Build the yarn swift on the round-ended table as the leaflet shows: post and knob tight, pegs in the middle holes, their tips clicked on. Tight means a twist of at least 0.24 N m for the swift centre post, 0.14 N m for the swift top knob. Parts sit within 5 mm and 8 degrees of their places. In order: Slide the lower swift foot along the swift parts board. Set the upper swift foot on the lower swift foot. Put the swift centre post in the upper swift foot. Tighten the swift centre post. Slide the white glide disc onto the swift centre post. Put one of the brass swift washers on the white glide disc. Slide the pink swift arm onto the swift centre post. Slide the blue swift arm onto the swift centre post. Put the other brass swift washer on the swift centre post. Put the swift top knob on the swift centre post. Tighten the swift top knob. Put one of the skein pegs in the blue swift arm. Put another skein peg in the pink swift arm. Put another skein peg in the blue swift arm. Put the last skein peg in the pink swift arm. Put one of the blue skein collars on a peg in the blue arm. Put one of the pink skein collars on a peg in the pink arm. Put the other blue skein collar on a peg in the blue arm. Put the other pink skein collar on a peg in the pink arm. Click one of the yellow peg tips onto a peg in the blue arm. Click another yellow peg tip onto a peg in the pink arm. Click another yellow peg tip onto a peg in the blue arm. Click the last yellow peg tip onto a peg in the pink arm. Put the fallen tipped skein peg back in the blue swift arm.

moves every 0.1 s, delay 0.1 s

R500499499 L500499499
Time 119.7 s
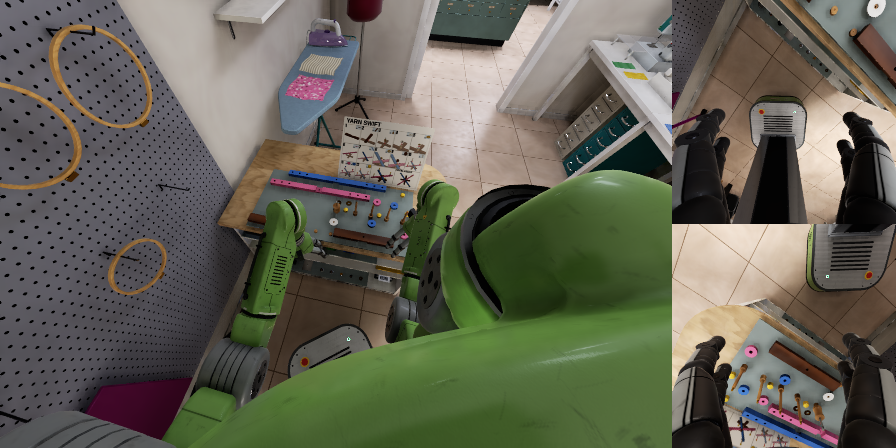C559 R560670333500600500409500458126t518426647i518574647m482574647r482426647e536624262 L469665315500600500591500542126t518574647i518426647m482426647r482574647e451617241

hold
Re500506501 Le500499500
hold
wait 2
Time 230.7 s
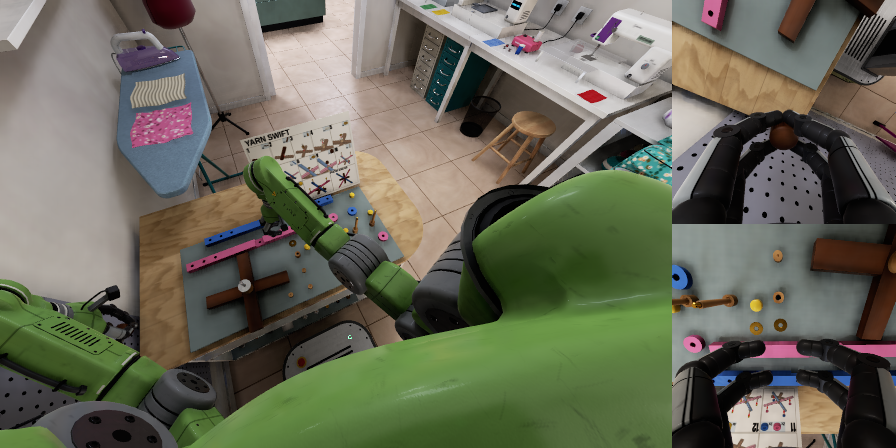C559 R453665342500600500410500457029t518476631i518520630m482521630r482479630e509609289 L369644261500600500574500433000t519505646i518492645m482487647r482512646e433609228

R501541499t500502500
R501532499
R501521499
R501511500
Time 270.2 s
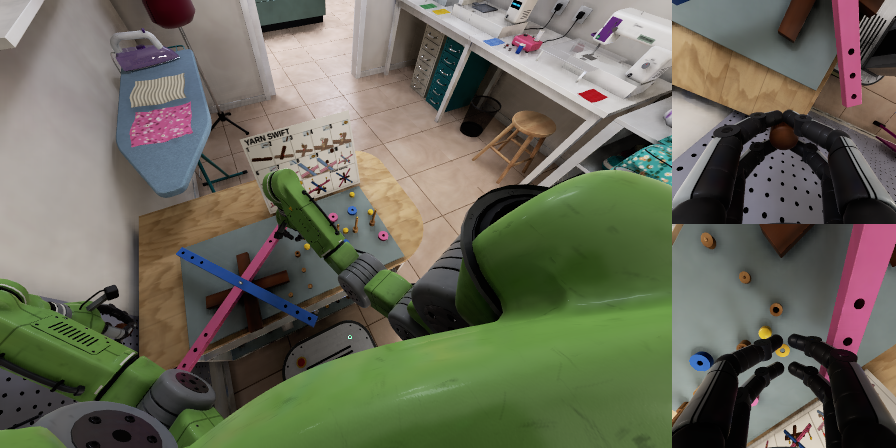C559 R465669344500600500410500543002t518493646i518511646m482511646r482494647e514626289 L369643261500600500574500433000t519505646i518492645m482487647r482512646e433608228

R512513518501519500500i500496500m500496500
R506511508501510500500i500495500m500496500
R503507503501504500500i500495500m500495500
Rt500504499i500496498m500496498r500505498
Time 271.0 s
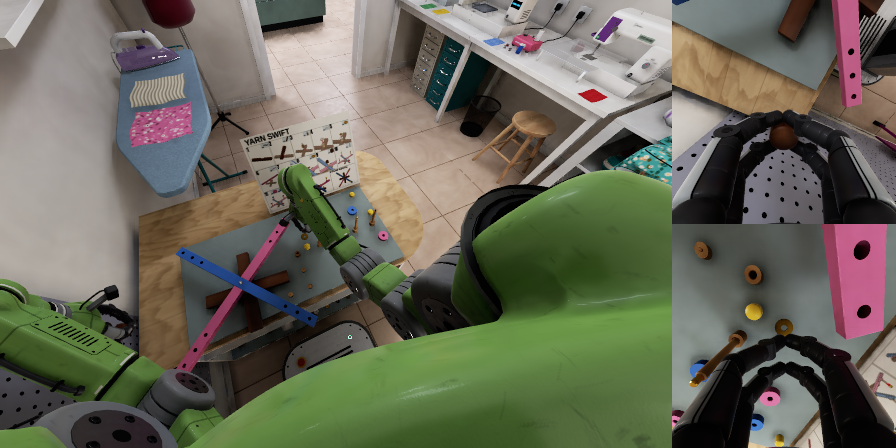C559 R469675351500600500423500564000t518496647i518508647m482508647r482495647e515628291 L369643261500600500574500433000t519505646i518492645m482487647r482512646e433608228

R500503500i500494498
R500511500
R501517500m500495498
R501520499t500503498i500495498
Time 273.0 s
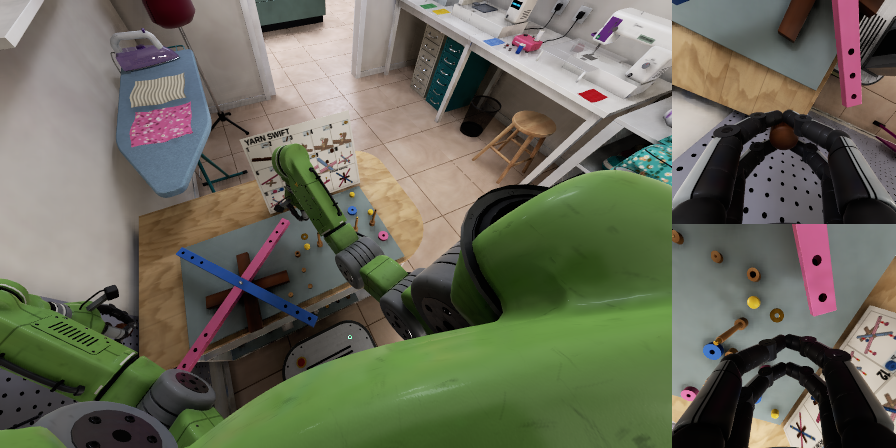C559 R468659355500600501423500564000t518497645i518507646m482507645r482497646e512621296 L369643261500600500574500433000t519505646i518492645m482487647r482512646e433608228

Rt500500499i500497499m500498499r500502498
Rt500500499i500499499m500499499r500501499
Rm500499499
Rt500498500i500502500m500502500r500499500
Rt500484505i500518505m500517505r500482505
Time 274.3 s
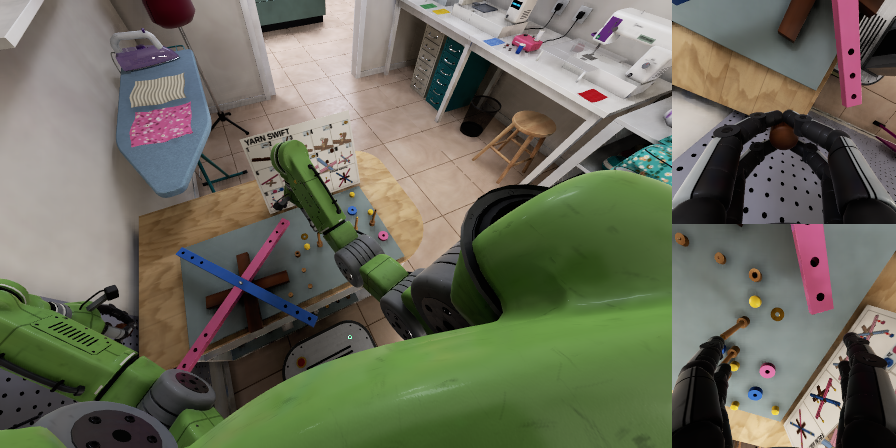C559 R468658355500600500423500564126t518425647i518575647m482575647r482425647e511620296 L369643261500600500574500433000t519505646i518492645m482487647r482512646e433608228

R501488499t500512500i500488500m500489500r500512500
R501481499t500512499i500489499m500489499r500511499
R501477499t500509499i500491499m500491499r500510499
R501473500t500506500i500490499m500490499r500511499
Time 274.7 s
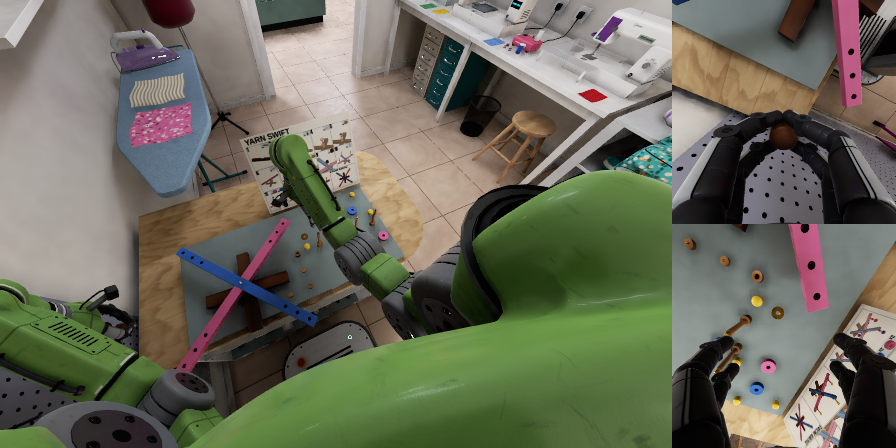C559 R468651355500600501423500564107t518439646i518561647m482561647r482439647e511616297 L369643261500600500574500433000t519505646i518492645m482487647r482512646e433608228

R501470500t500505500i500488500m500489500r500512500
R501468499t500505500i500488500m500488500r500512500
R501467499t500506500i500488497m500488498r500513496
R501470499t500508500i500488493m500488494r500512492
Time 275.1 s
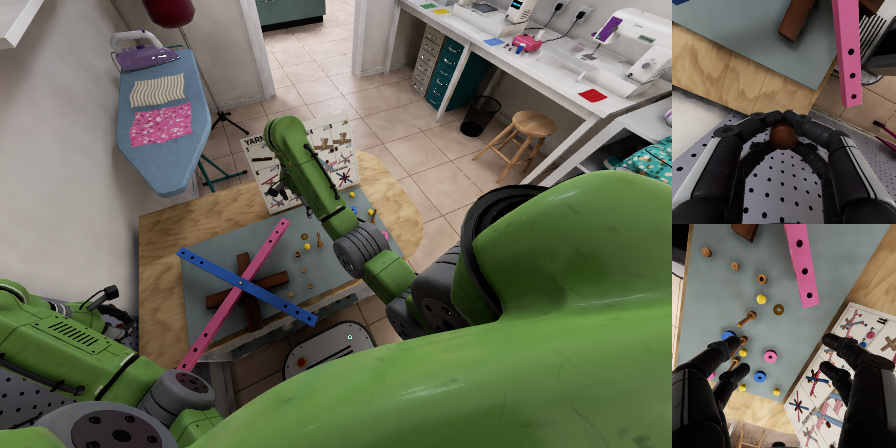C559 R468639355500600501423500564085t518446646i518547646m482547646r482454646e511604297 L369643261500600500574500433000t519505646i518492645m482487647r482512646e433608228

R501475499t500509500i500487487m500487488r500513487
R501491499499500500500t500509498i500488487m500488486r500512488
R501513500t500509494i500489491m500489490r500511492
R501528500t500509491i500490497m500490496r500510497
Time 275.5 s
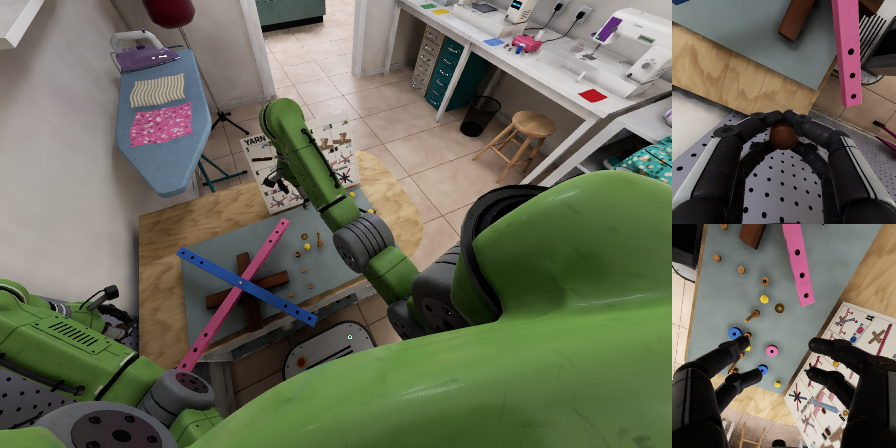C559 R468635355500600500423500564056t518458644i518530631m482530632r482471631e511600297 L369643261500600500574500433000t519505646i518492645m482487647r482512646e433608228

R501530500t500510488i500494499m500492499r500506499
R501529499t500511490i500495500r500505500
R501531498t500509494
R501533499t500507498
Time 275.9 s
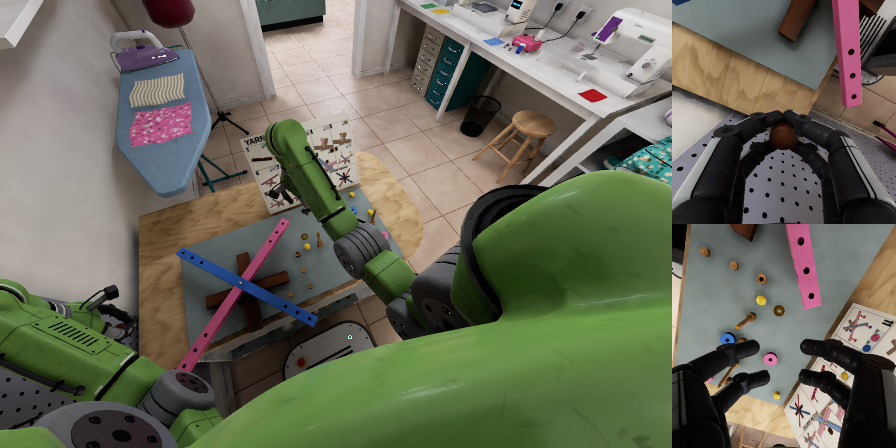C559 R468648355501600500423501564036t518471631i518523631m482523631r482478631e511611297 L369643261500600500574500433000t519505646i518492645m482487647r482512646e433608228

R501534499t500506499m500499500
R501533500t501500500i500498500m500498500r500501500
R501533499t500503500i500499500m500499500r500500499
R501532499r500499500
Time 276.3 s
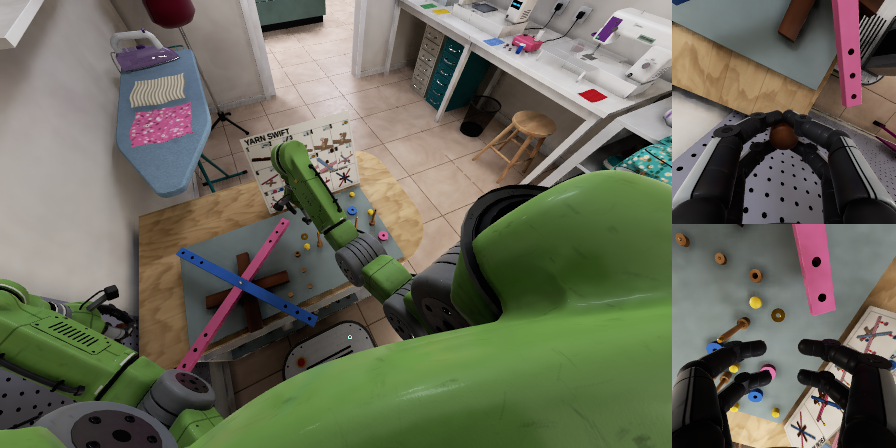C559 R468663355501600499423501564030t519475631i518521631m482521631r482479631e512620295 L369643261500600500574500433000t519505646i518492645m482487647r482512646e433608228

R501531499r500499500
R501527500
R501524499
R501519499
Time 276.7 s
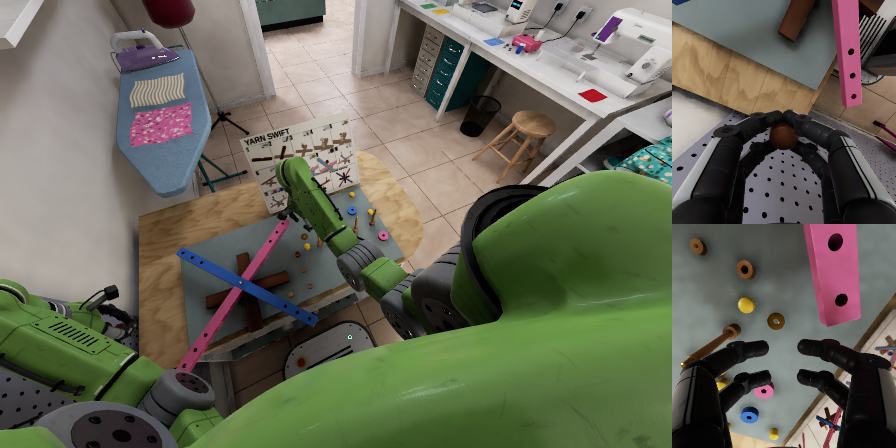C559 R468675355501600499423501564028t518478631i518521631m482521631r482478630e513625294 L369643261500600500574500433000t519505646i518492645m482487647r482512646e433608228

R501515499
R501510499
R501505499
R501502500
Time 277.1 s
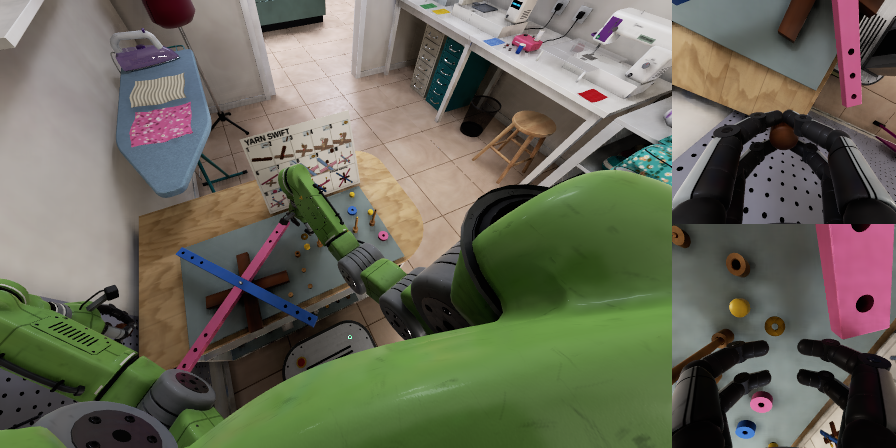C559 R468680355500600500423501564028t518478631i518521631m482521631r482478630e513626293 L369643261500600500574500433000t519505646i518492645m482487647r482512646e433608228

Re502481498
Re502480498
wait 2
R504508492500507501500
R506517486500513501500
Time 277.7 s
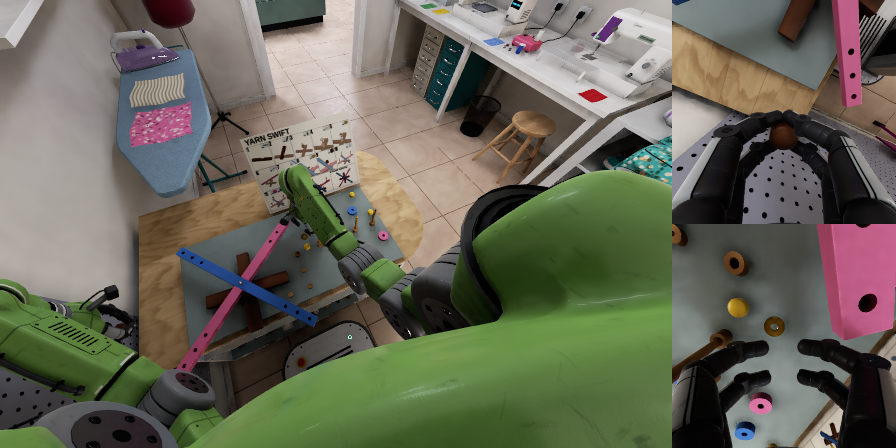C559 R468680355500600500424500565028t518478631i518521631m482521631r482478630e514627292 L369643261500600500574500433000t519505646i518492645m482487647r482512646e433608228

R505522488500511501500
R502519495
R501513498
R501506499
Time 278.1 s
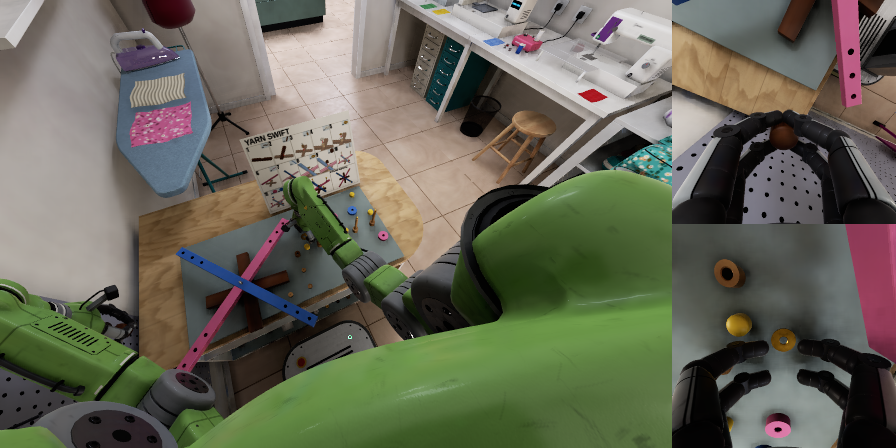C559 R469689351499600500432500574028t518478631i518521631m482521631r482478630e516630290 L369643261500600500574500433000t519505646i518492645m482487647r482512646e433608228

R501502499
hold
hold
hold
R501500500
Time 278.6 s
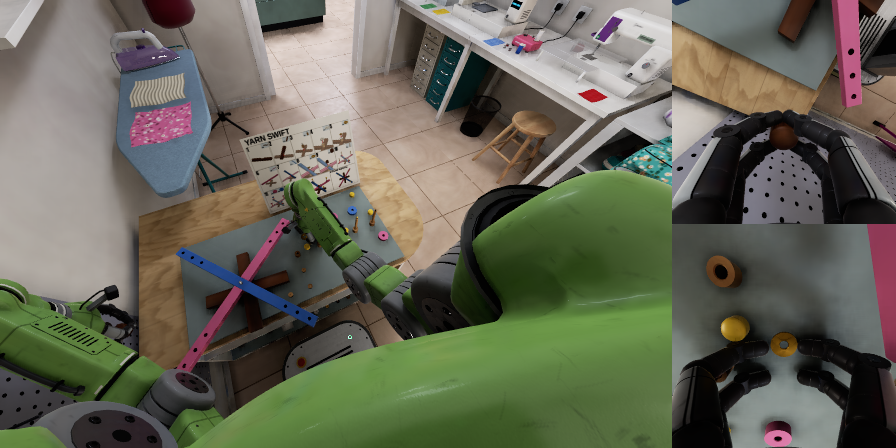C559 R470690351499600500432500574028t518478631i518521631m482521631r482478630e516630289 L369643261500600500574500433000t519505646i518492645m482487647r482512646e433608228

R501501500
R501502500
Rm500501500
Ri500501500r500501500
hold
Rr500501501
hold
Rt500505500i500495500m500496500r500505500
hold
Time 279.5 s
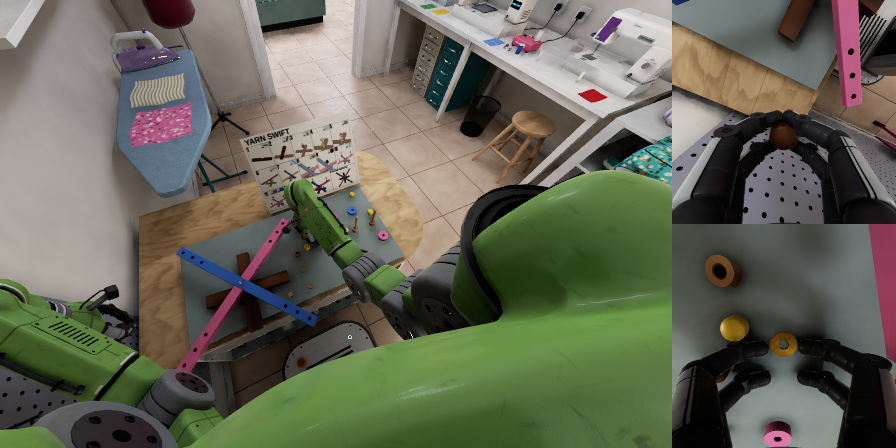C559 R469690351499600500432500574028t518478631i518522630m482522630r482478630e516630290 L369643261500600500574500433000t519505646i518492645m482487647r482512646e433608228

R501501500i500495500m500495500
Rt501500500i500498500m500495500r500504500
R501501499t500498500i500501500m500495500r500504500
Ri500501500m500495501r500504501
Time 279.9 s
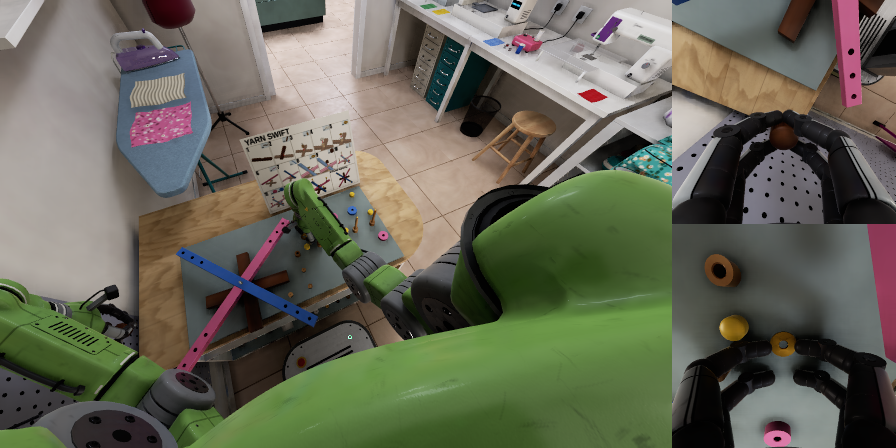C559 R469690351499600500432499573021t519481631i518518631m482516630r482483630e516630290 L369643261500600500574500433000t519505646i518492645m482487647r482512646e433608228

Rm500495500r500504500
Rm500495500r500505500
Rm500495500r500505500
Rm500495500r500505500
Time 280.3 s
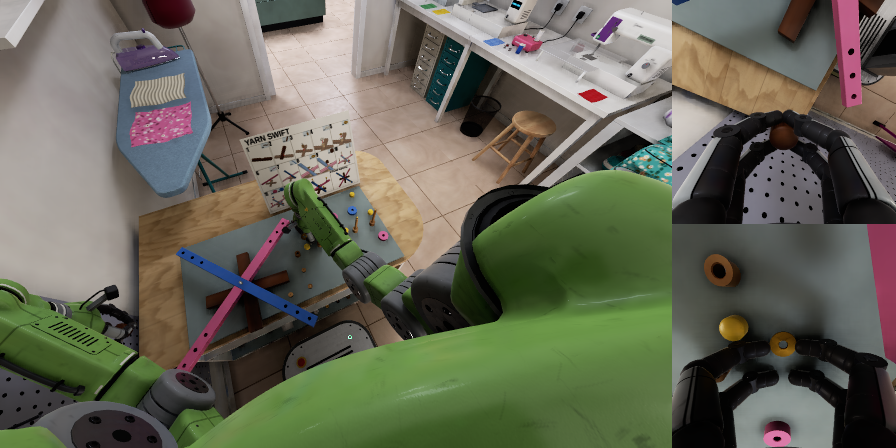C559 R469690351499600500432499574023t518480630i518519631m482510630r482488630e516630290 L369643261500600500574500433000t519505646i518492645m482487647r482512646e433608228

Rm500495500r500505500
Rm500495500r500505500
Rr500505500
Rt500505499i500496498m500497498r500502498
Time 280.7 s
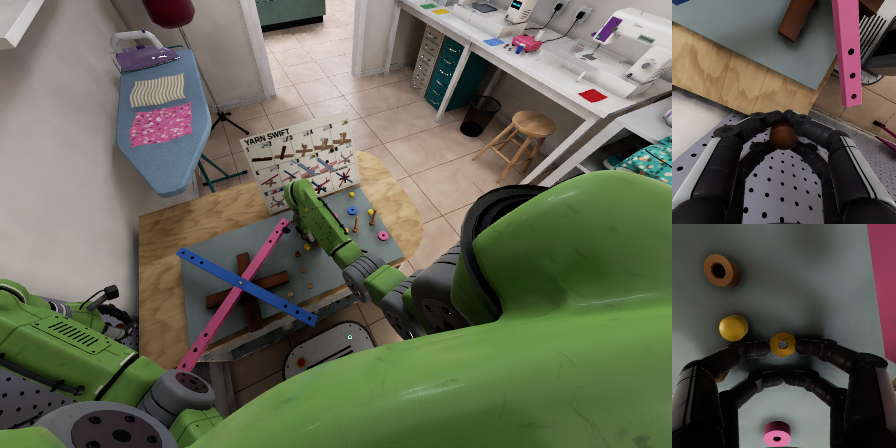C559 R469690351499600500432499574022t518480630i518518630m482506631r482493631e516630290 L369643261500600500574500433000t519505646i518492645m482487647r482512646e433608228

Rt500507499i500493498m500495497r500505497
Rt500506499m500494497
hold
Rt500505498i500493497
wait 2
R500487500
R500473499
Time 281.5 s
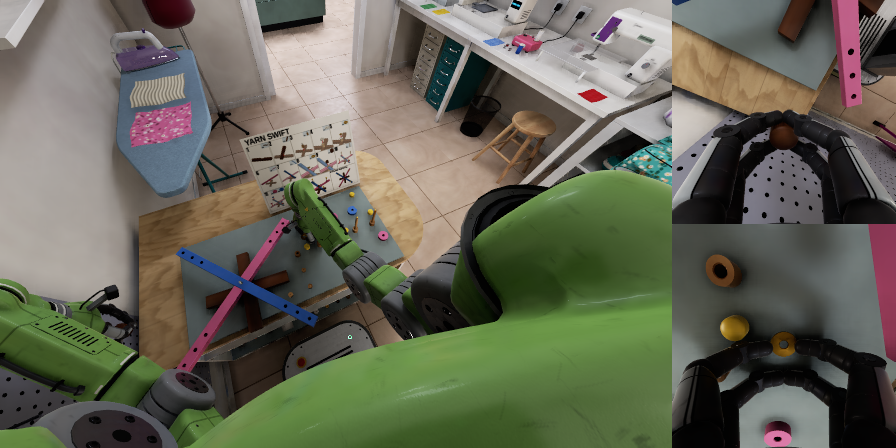C559 R470690351499600500432500573021t518482631i518519631m482505630r482493630e516630290 L369643261500600500574500433000t519505646i518492645m482487647r482512646e433608228

R500458499
R500451498500498499500
R495449494500489499500
R489456488500478499500
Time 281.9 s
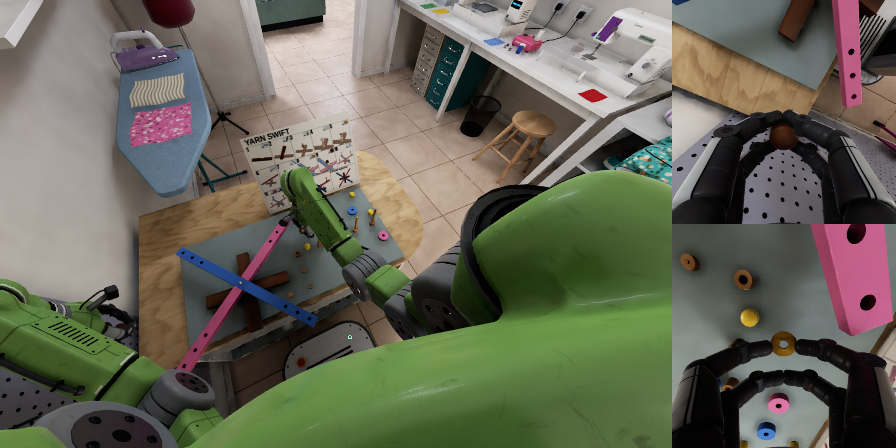C559 R469672351499600501430499572021t518482631i518519631m482505630r482493630e515625290 L369643261500600500574500433000t519505646i518492645m482487647r482512646e433608228

R479473477499469500500
R470490468499464499500
R465498463499462499500
R464500462499462500500
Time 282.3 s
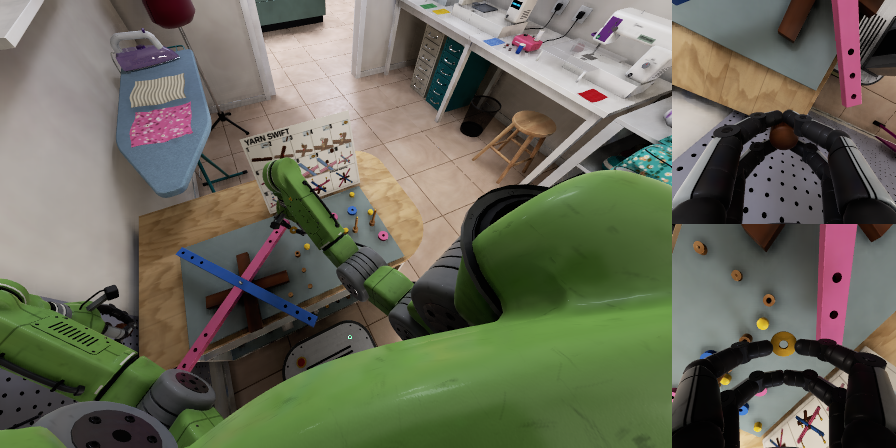C559 R459663340500600500406500533021t518482631i518519631m482505630r482493630e511621287 L369643261500600500574500433000t519505646i518492645m482487647r482512646e433608228

R465499462499463500500
R466500462500463500500
R466500463499463501500
R465499463499463501500
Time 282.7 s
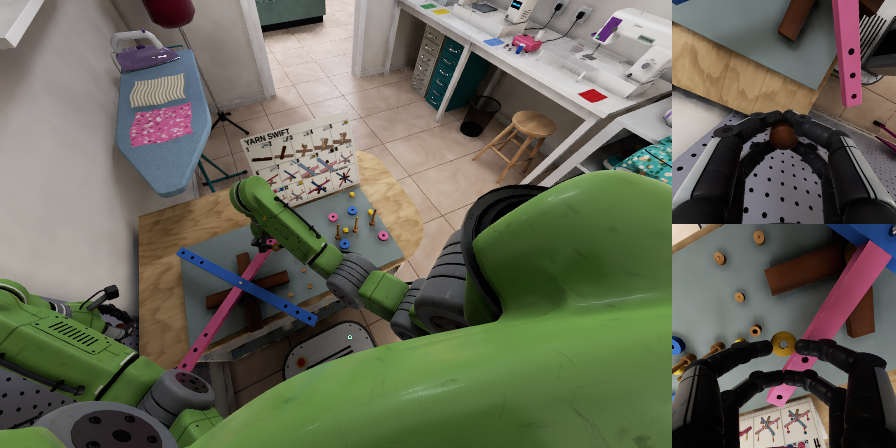C559 R444663325501600500402501480021t518482631i518519631m482505630r482493630e505620283 L369643261500600500574500433000t519505646i518492645m482487647r482512646e433608228

R465499463499463501500
R466499462500463501500
R467499463500463500500
R469500466499466500500
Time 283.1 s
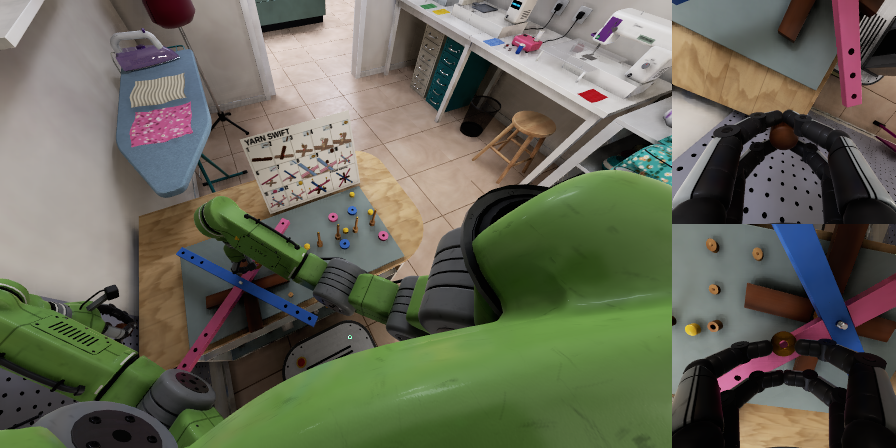C559 R429663309501600500427501432021t518482631i518519631m482505630r482493630e497616278 L370643261500600500574500433000t519505646i518492645m482487647r482512646e433608228

R476503474499474501500e484492493
R485505483500483501500e490496495
R493505491500492501500e495499497
R498502496e498501499
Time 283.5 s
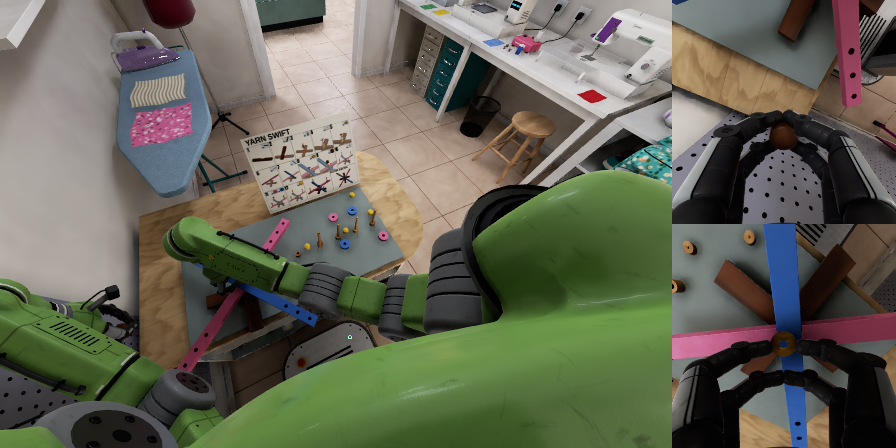C559 R420665299502600500454501411021t518482631i518519631m482505630r482493630e492614276 L370644261500600500574500433000t519505646i518492645m482487647r482512646e434609228

R500500498
hold
R501499500
hold
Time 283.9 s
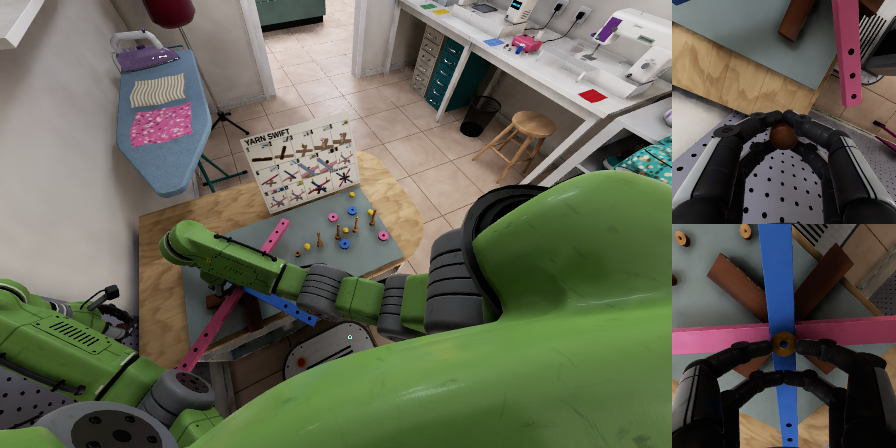C559 R419665299501600499454500411021t518482631i518519631m482505630r482493630e492614276 L370643261500600500574500433000t519505646i518492645m482487647r482512646e433608228

hold
R502500500
R502501500499500501500
R502503500
R502504500
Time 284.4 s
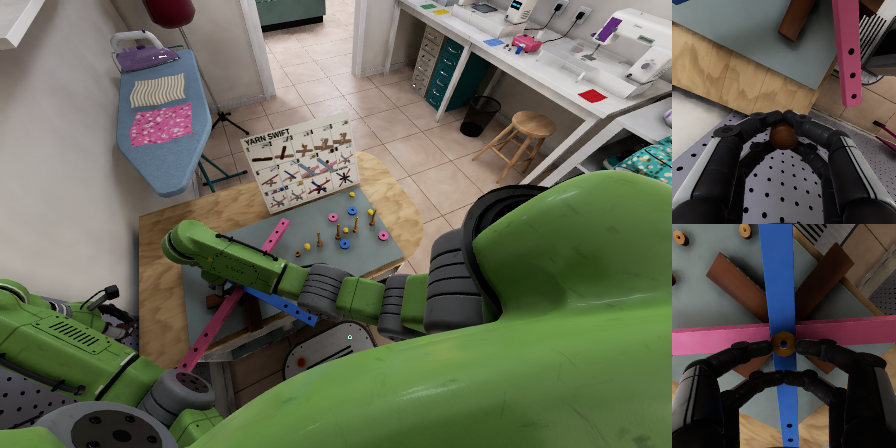C559 R420666299500600499455499411021t518482631i518519631m482505630r482493630e492615276 L370643261500600500574500433000t519505646i518492645m482487647r482512646e433608228

R501504500
R501504500
R501504499
R501504499
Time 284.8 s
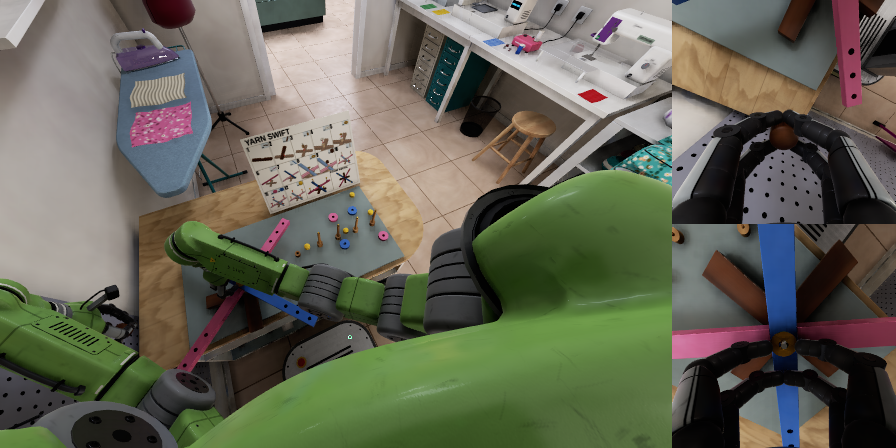C559 R420668299500600499454499411021t518482631i518519631m482505630r482493630e492616276 L370643261500600500574500433000t519505646i518492645m482487647r482512646e433608228

R501505499
R501504500
R501502500
hold
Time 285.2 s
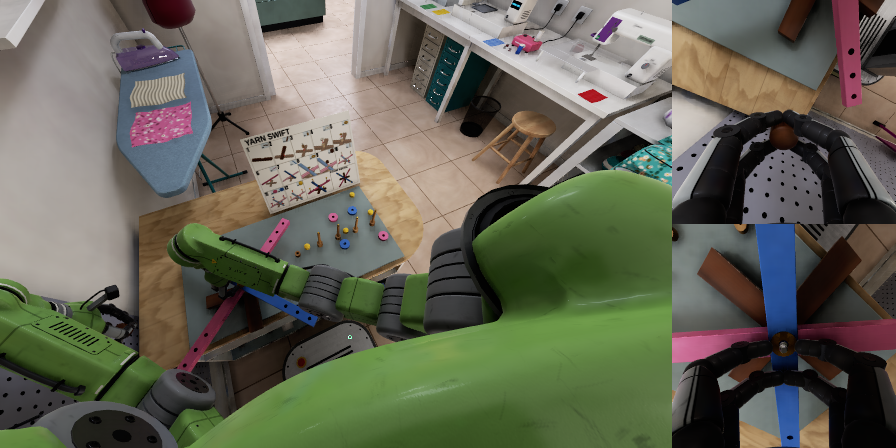C559 R420670299500600499454499411021t518482631i518519631m482505630r482493630e492616276 L370643261500600500574500433000t519505646i518492645m482487647r482512646e433608228

hold
Rt500502499i500496499m500498499r500502499
Rt500500501i500499500m500499500r500501500
Rt500499500i500501500m500501500r500499500
Rt500498500i500502500m500502500r500498500
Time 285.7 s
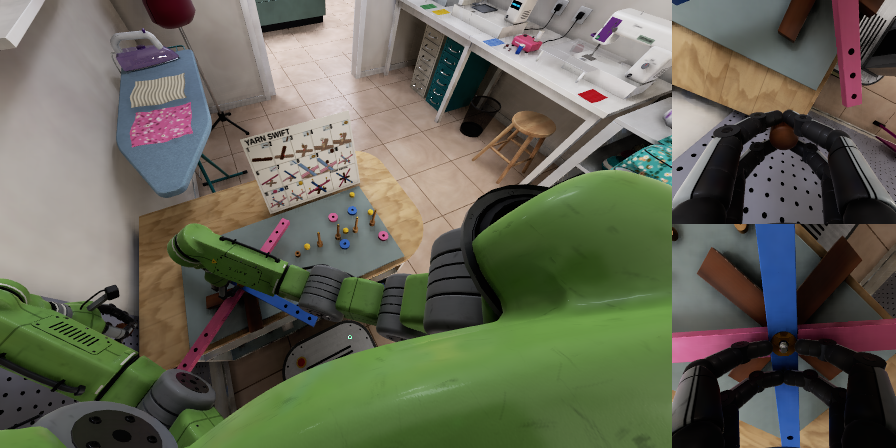C559 R420670299500600499454499411021t518482631i518519631m482506631r482493631e492616276 L370643261500600500574500433000t519505646i518492645m482487647r482512646e433608228

Rt500497500i500503500m500502500r500498500
Rt500496500i500504500m500503500r500497500
Rt500492500i500508500m500513500r500487500
Rt500490501i500509500m500517500r500485500
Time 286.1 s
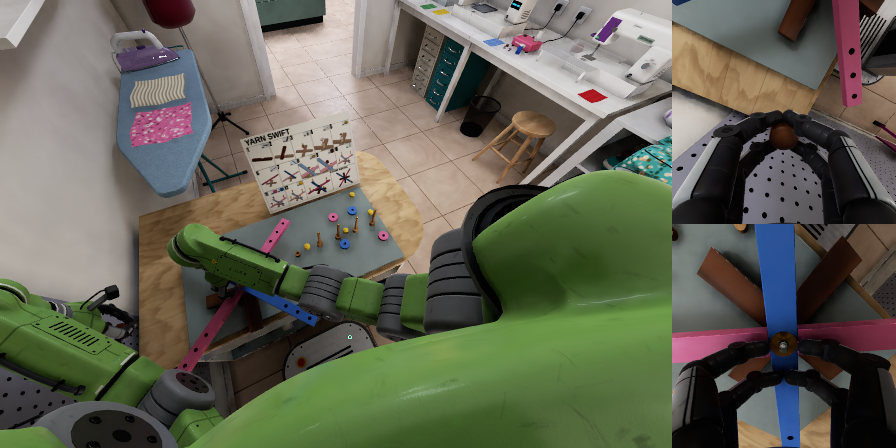C559 R420670299500600499454499411030t518477631i518523631m482511631r482487631e492616276 L370643261500600500574500433000t519505646i518492645m482487647r482512646e433608228

Rt500491501
Rt500490502i500499500
R502494500t500499500
R503482501500501500500i500496500
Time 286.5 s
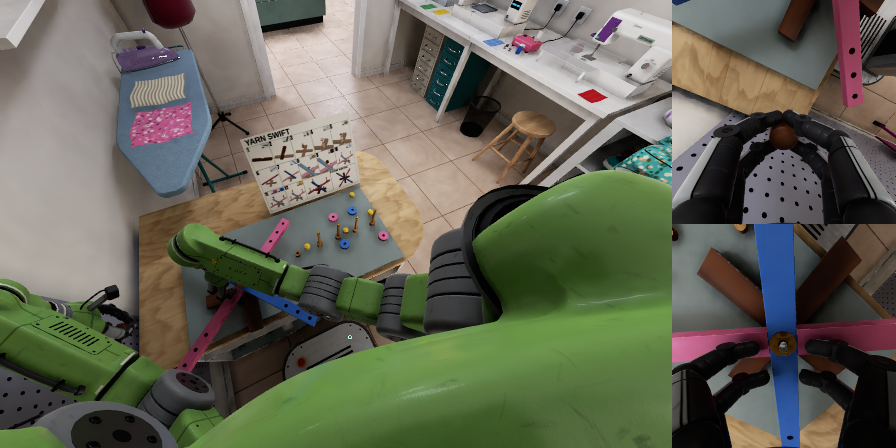C559 R420669299501600499454499411044t518467632i518527631m482524631r482476631e492616276 L370643261500600500574500433000t519505646i518492645m482487647r482512646e433608228

R511476508500504500500t500504499
R526479518500508500500t500503500
R539486527500512500500t500502500
R546491532501513500500t500503499i500498499m500499499r500501499
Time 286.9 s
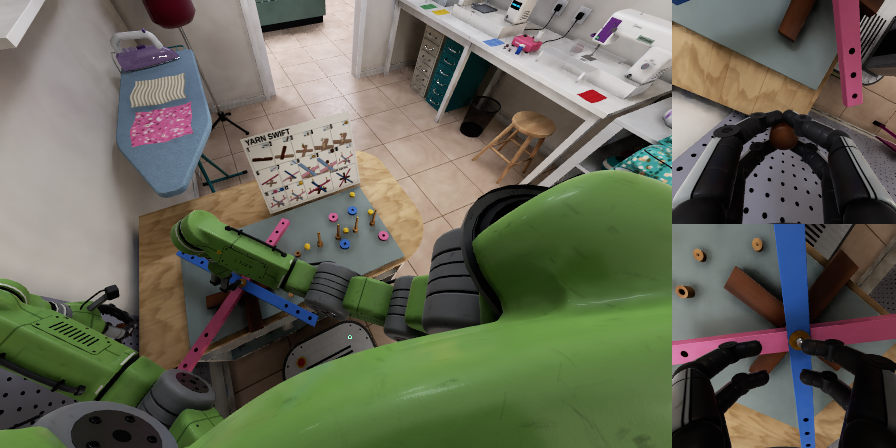C559 R429661306500600499445499416037t518472631i518525631m482525631r482475631e499616278 L370643261500600500574500433000t519505646i518492645m482487647r482512646e434608228

R547494534501514499500t500504498i500495498m500495498r500504498
R547494534500514499500t500502500i500499500m500499500r500501500
R546494534500514499500t500502501i500501501m500501501r500499501
R547494533500514499500
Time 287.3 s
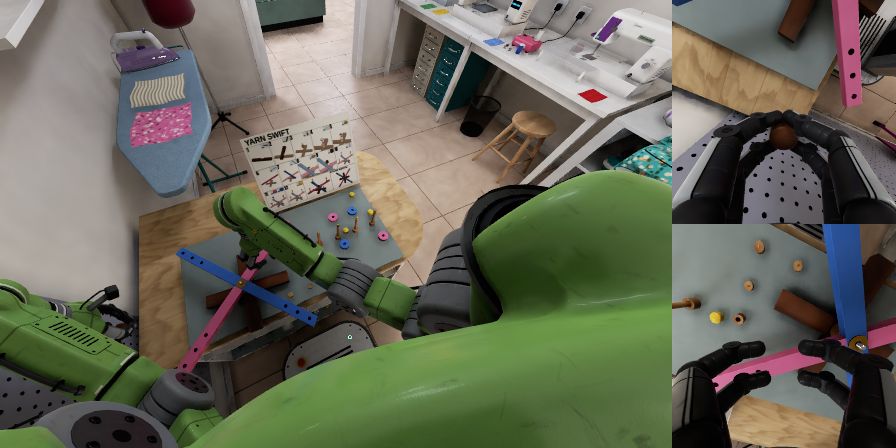C559 R448658320499600499430499429032t518475630i518523631m482523630r482477630e510617280 L369643261500600500574500433000t519505646i518492645m482487647r482512646e433608228

R547494534500514499500i500502500
R547494534501514499500m500501500
R546495533501514499500
R544495532501513499500
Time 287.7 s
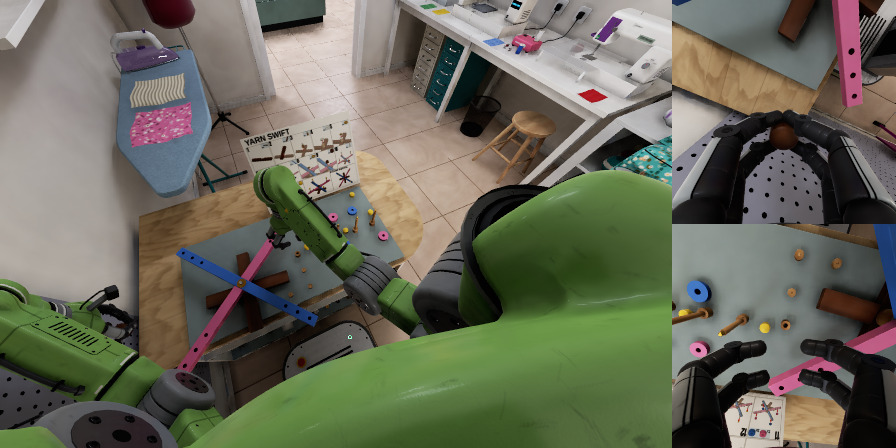C559 R466656334499600500417499444033t518476631i518525631m482524631r482476631e518617281 L369643261500600500574500433000t519505646i518492645m482487647r482512646e433608228

R538495527500511499500
R529496520500509499500
R519497513501506499500e505494503
R510498507
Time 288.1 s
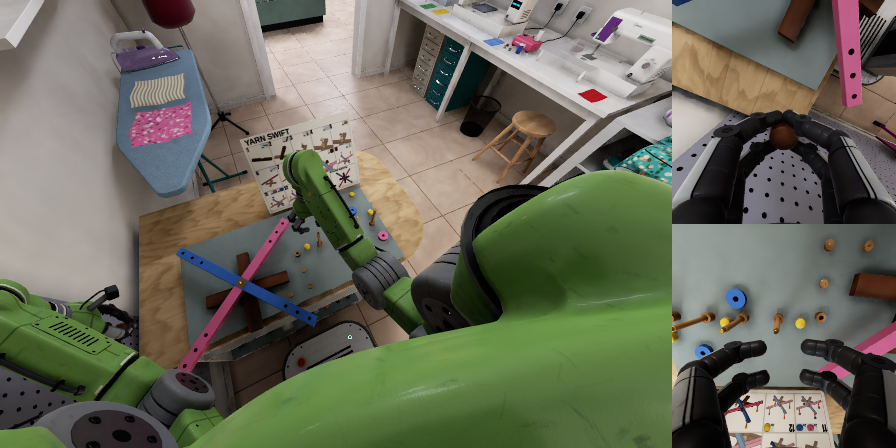C559 R479655343499600500410499456033t518476631i518525631m482524631r482476631e522616283 L369644261500600500574500433000t519505646i518492645m482487647r482512646e433609228

hold
R502500500
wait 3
Rt500499501i500501501m500502501r500498501
Rt500490508i500511509m500511509r500489509
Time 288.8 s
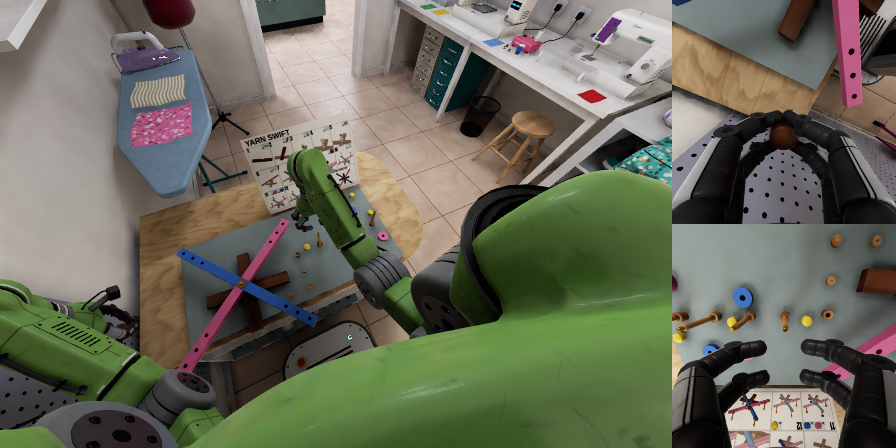C559 R480655344500600500410500456033t518475631i518525631m482525631r482476631e522615283 L369644261500600500574500433000t519505646i518492645m482487647r482512646e433609228

Rt500472516i500528516m500528516r500471516
Rt500463514i500541514m500541514r500459514
Rt500466506i500536506m500536506r500464506
hold
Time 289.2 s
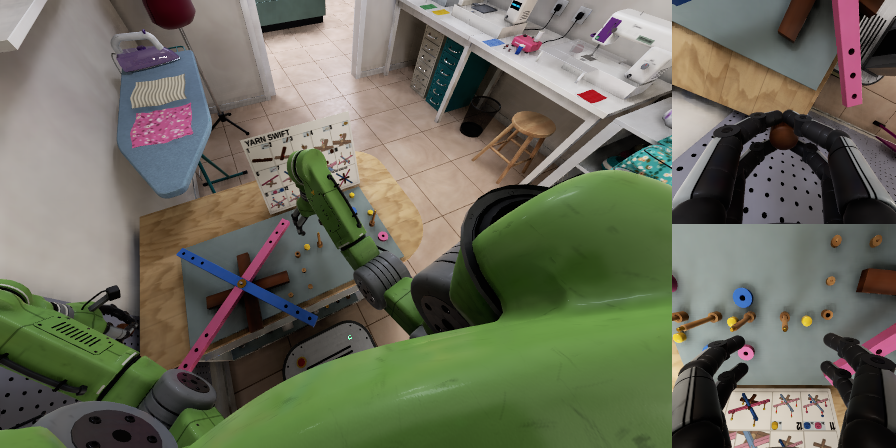C559 R480655344500600500410500456112t518437648i518566648m482566648r482434648e522615283 L369644261500600500574500433000t519505646i518492645m482487647r482512646e433609228

Rt500490499i500508499m500508499r500492499
hold
Rr500499500
Rt500509500i500495500m500495500r500505500 L505499504
